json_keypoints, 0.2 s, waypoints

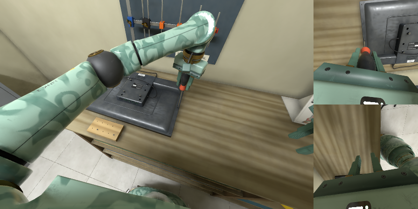R 354 -328 968, -1 1 -100, -100 0 1, 30. L 567 -25 919, -2 5 -100, 43 90 3, 35. Base. Head 11 53. Camera 183 14 1262, 59 12 -80, 20 -98 0
{"right": {"points": [354.9, -329.1, 1087.8, 379.2, -328.2, 967.7, 329.4, -328.3, 968.0]}, "left": {"points": [569.8, -31.2, 1038.5, 578.5, -0.8, 919.6, 555.2, -50.2, 917.8]}, "base": [0.0, 0.0, 0.000], "head": [0.200, 0.921]}

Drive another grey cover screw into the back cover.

{"right": {"points": [355.4, -329.0, 1087.8, 379.6, -328.1, 967.6, 329.8, -328.2, 967.9]}, "left": {"points": [568.5, -31.1, 1033.0, 576.2, -19.1, 913.4, 559.5, -30.0, 912.9]}, "base": [0.1, -0.2, 0.000]}
